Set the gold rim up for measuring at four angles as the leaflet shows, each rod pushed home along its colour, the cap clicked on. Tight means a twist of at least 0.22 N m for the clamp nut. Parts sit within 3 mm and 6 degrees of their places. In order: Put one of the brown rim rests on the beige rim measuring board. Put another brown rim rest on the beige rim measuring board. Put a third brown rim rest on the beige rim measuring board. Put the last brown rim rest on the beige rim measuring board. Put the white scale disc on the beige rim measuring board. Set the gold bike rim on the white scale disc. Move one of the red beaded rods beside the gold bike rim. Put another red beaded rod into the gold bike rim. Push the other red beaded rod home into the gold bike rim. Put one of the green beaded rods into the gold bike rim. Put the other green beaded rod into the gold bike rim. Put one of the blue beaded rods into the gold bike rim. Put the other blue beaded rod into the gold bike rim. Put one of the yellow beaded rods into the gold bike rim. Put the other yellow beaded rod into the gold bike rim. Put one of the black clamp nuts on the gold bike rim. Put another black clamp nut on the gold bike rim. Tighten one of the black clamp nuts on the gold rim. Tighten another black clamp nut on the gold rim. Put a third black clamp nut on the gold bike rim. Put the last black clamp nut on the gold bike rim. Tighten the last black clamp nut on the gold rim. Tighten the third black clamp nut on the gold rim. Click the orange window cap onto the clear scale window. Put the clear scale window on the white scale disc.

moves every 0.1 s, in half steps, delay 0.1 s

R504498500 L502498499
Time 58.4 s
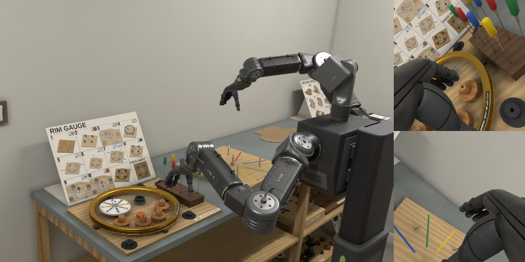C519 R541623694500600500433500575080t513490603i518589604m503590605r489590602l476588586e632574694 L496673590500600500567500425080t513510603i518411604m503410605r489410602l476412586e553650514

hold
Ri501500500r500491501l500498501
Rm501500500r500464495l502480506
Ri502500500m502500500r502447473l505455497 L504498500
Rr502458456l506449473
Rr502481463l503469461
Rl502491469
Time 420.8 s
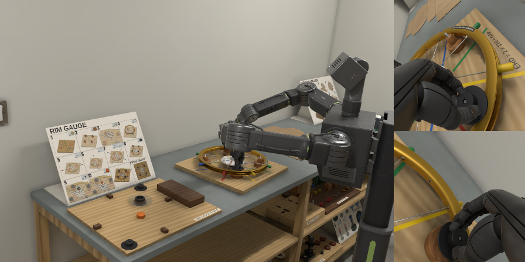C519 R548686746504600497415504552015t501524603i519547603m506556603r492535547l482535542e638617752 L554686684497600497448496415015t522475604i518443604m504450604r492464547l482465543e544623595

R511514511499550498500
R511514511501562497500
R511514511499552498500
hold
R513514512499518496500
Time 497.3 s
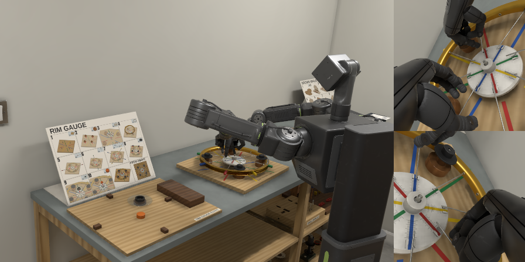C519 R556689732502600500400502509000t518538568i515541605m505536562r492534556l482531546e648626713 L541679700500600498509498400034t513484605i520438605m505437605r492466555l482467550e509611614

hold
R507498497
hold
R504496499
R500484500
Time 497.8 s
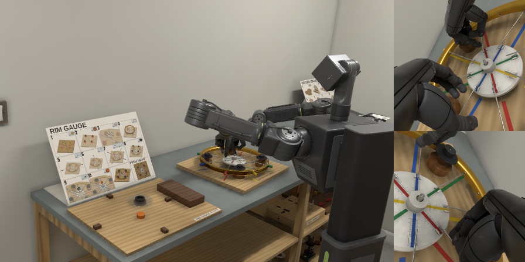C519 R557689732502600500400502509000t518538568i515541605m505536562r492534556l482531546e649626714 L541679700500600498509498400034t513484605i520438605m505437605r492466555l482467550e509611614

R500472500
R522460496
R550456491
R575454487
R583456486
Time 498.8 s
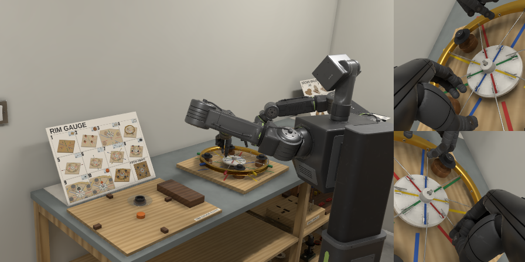C519 R569678730502600500400502509000t518538568i515541605m505536562r492534556l482531546e663617717 L541679700500600498509498400034t513484605i520438605m505437605r492466555l482467550e509611614

hold
L504498499
hold
Lt503498500i500496500
Lt523488498i501483500m500489502r500500504l500500501
Lt540469488i502466494m500468501r499492529l500500512
Lt539454474i502453481m499450492r495457545l493481534
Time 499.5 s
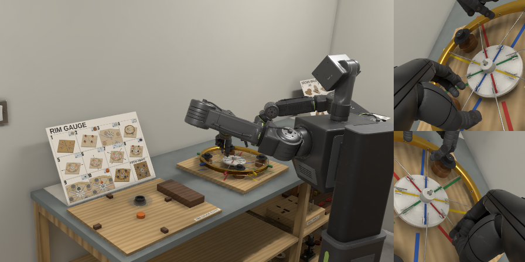C519 R569678730502600500400502509000t518538568i515541605m505536562r492534556l482531546e663617717 L541679700500600498509498400037t528478605i521426606m506430607r492467559l482467551e509611614

Lt517447464i501462479m498452482r494421526l484445530
Lt494456467i500480485r495426500l484436510
Lt487474481i500491491m499487490l490451487
Lt495492492i499499500m500497497l497480487
Lt498505505i494517515m499518512r501505503l499494495
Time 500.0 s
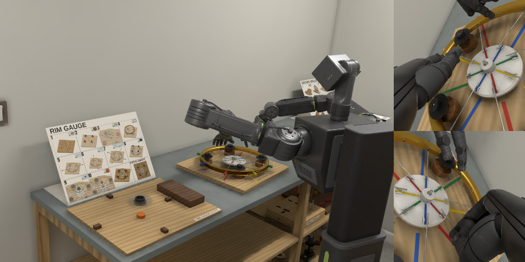C519 R569678730502600500400502509000t518538568i515541605m505536562r492534556l482531546e663617717 L541679700500600498509498400024t550415563i522381583m504375590r485385588l466402576e509611614

Lt495517511i491546525m499559514r502541513l502516510
Lt485528511i494567519m501581486r505574494l510551509
Lt476536502i498555507m502563461r505568467l515564484
Lt477531495m502528464r503537456l511546468
Lt484521496i500511498l508517469
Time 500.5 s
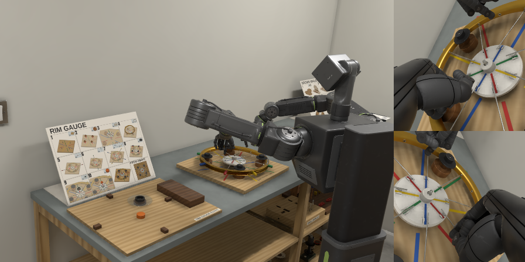C519 R569678730502600500400502509000t518538568i515541605m505536562r492534556l482531546e663617717 L541679700500600498509498400000t531447573i514449607m505461574r491463574l476461573e509611614

Lt493509497m500502494l503502486
Lt497503499i500503499m501500496l501500495
Ll500500497
Ll500500497
Lm500500499l500500497
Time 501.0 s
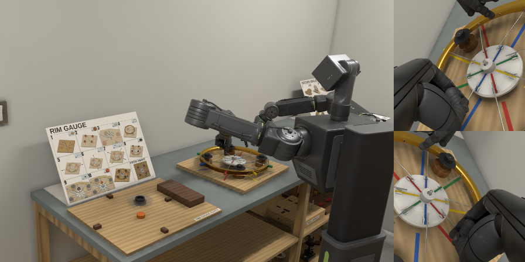C519 R569678730502600500400502509000t518538568i515541605m505536562r492534556l482531546e663617717 L541679700500600498509498400000t520461569i514457605m506463563r491466556l481468550e509611614

hold
Ll501501498
hold
Ll500501498
Ll500500499
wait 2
L525522503
L542546507
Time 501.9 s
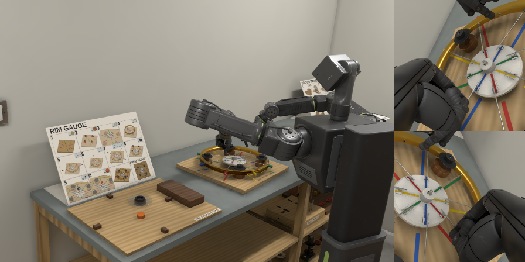C519 R569678730502600500400502509000t518538568i515541605m505536562r492534556l482531546e663617717 L541679700500600498509498400000t520461569i514457605m505463562r491466556l482468546e509611614

L543558506
L529556503
L515536500
R503498497 L507520497
Re497494499 L506506498
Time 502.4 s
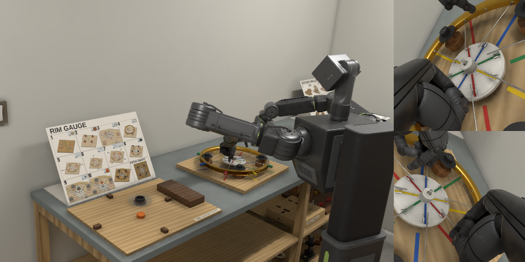C519 R569678730502600500400502509000t518538568i515541605m505536562r492534556l482531546e663617717 L547688701500600497509497400000t520461569i514457605m505463562r491466556l482468546e510615620

L507502497
hold
L506498498
hold
L504496499
L499484498
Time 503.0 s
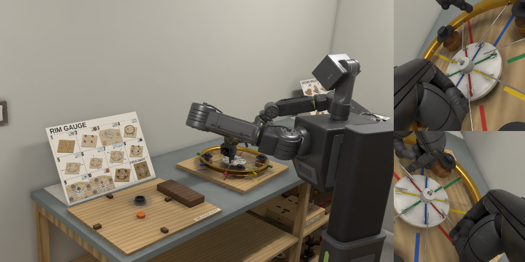C519 R569678730502600500400502509000t518538568i515541605m505536562r492534556l482531546e663616717 L548689701500600498509498400000t520461569i514457605m505463562r491466556l482468546e510616621

L493470499
L474448495
L458438491e496468463
L462446491e494476464
Le499482481
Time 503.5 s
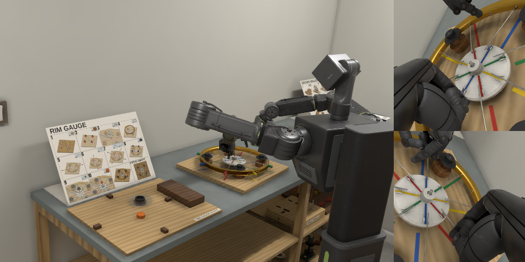C519 R569678730502600500400502509000t518538568i515541605m505536562r492534556l482531546e663616717 L545683701500600498509498400000t520461569i514457605m505463562r491466556l482468546e509613617

L492486497
L499494498500500500500
hold
L502498499
R509496496500502500500 L497494497
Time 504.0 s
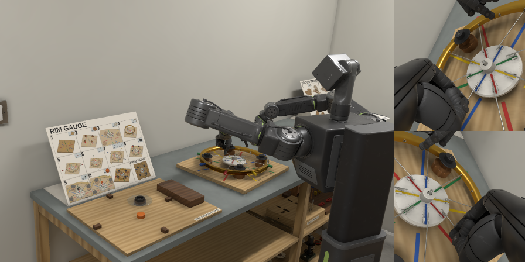C519 R569678730502600500400502509000t518538568i515541605m505536562r492534556l482531546e663616717 L541679700501600498509498400000t520461569i514457605m505463562r491466556l482468546e509611614

R542482496501512502500 L475474493
R580464496501522502500 L447452485503500501500
R614450495501532502500 L414450474
R629442494500534500500e620438489 L392464468503498501500
R634442492500536500500e626444480 L381494466
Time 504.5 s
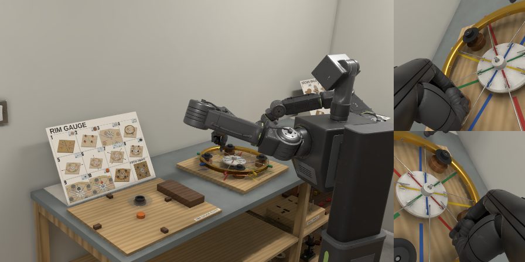C519 R578675730501600500402501518000t518538568i515541605m505536562r492534556l482531546e673611717 L535674699500600499509499400000t520461569i514457605m505463562r491466556l482468546e508610608

R633442492500538500500e626454471 L381524466503498501500e487542445
R633444494498538501500e626466465 L401562473
R633444494498538501500 L426586478
R635442493497538499500 L458574487
R629446494499536498500 L482546492
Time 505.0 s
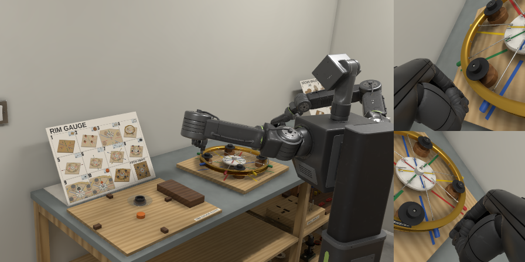C519 R604663729500600501409499542000t518538568i515541605m505536562r492534556l482531546e698602711 L513679693501600500510500400000t520461569i514457605m505463562r491466556l482468546e505617598

R595460494499526498500
R556478495
hold
hold
hold
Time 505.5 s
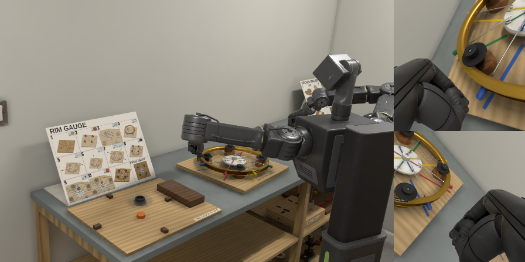C519 R621656728500600501417499556000t518538568i515541605m505536562r492534556l482531546e714603704 L511685692500600500510500401000t520461569i514457605m505463562r491466556l482468546e505620597

R501498497
hold
hold
hold
R501496497
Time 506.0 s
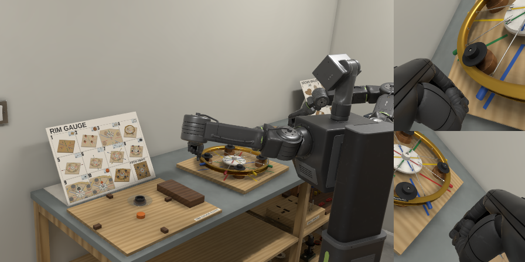C519 R621656728500600500417500556000t518538568i515541605m505536562r492534556l482531546e714602704 L511685692500600500510500401000t520461569i514457605m505463562r491466556l482468546e505620597

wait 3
R502500499
hold
hold
L501510497
L501522497
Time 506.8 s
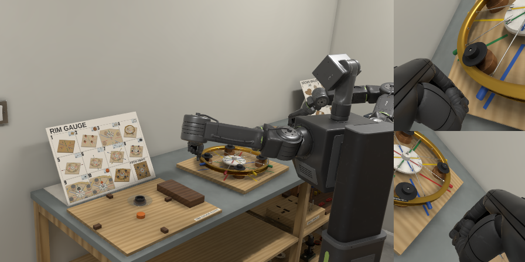C519 R621656728500600500417500556000t518538568i515541605m505536562r492534556l482531546e714602704 L511685692500600500510500401000t520461569i514457605m505463562r491466556l482468546e505620597

L501534497
L502536499
L504526500
L510514503
L515504505
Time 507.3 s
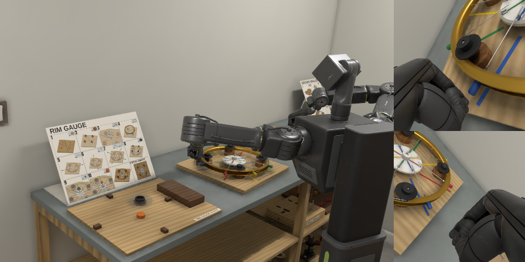C519 R621656728500600500417500556000t518538568i515541605m505536562r492534556l482531546e714602704 L511691693500600500510500401000t520461569i514457605m505463562r491466556l482468546e505621599

L515500505
L512500504
L506498500
L497494497
L490486491
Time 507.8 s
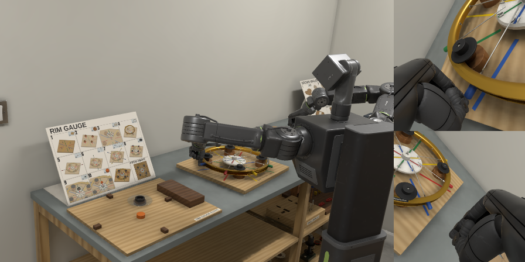C519 R621656728500600500417500556000t518538568i515541605m505536562r492534556l482531546e714602704 L513691693500600500510500401000t520461569i514457605m505463562r491466556l482468546e505621600

L488466492
L491448493
R501498497 L496452495
hold
hold
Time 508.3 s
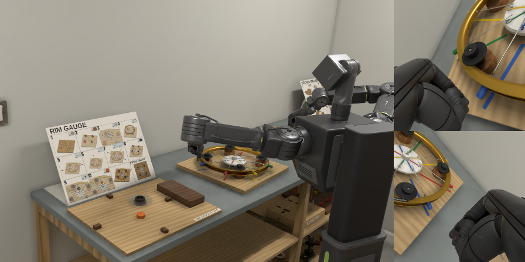C519 R621656728500600500417500556000t518538568i515541605m505536562r492534556l482531546e714602704 L511685692500600500510500401000t520461569i514457605m505463562r491466556l482468546e505620597

hold
hold
R461514498500488500500 L519472503e501484504
R422530499500478500500 L540448510e503476512
R386544500500468500500 L568446520e504470526
